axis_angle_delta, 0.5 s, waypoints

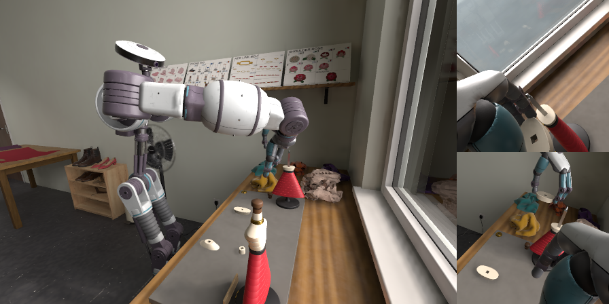R 676 -356 1117, -29 7 -95, 26 97 -1, 32, tips 21 22 153, 22 94 155, 9 55 93. L 719 2 1123, -1 0 -100, -87 50 1, 68, tips 23 -12 153, 30 -101 154, 5 -99 155. Base. Camera 639 -1113 1378, -14 96 -25, 99 14 -4

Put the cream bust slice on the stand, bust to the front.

right position: 0.0 0.0 0.0; gripper: 3.2; thumb: 0.0 0.0 0.0; index: 0.0 -0.1 0.0; middle: 0.0 0.0 -0.1
left position: 6.3 -1.3 3.4; rotation: 0.03 -0.03 1.00 13.2; gripper: 5.3; thumb: 0.1 -1.1 0.0; index: 0.0 0.7 -0.1; middle: 0.0 0.3 0.0
base: 0.0 0.0 0.0
